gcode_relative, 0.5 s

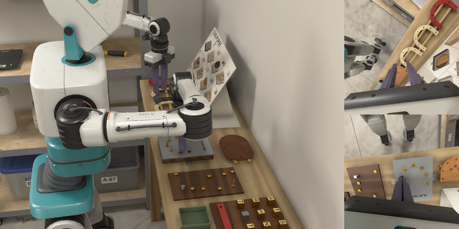R 390 -5 52, 0 0 -100, 31 95 0, 3. L 366 297 126, 0 0 -100, 77 63 0, 34. Base. Camera 102 -1215 957, 17 83 -53, 98 -20 0

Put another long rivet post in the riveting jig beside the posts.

T1 G91 G1 X0.1 Y0.1 Z-7.5 A0.0 B0.0 C0.0 S0.0
